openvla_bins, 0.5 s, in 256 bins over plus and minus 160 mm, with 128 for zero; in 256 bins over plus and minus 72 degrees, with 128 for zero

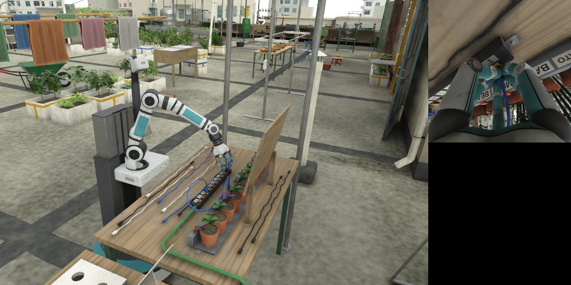R 81 150 1965, 36 92 15, 82 -24 -52, 12, tips 0 -8 138, 11 -3 146, 10 11 144, -14 12 143, -14 -4 145. Base. Camera 983, 3 -92 -40

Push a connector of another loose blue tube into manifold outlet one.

107 83 123 128 128 128 58 128 115 134 141 123 130 134 136 131 124 137 130 117 124 129 128 128 128
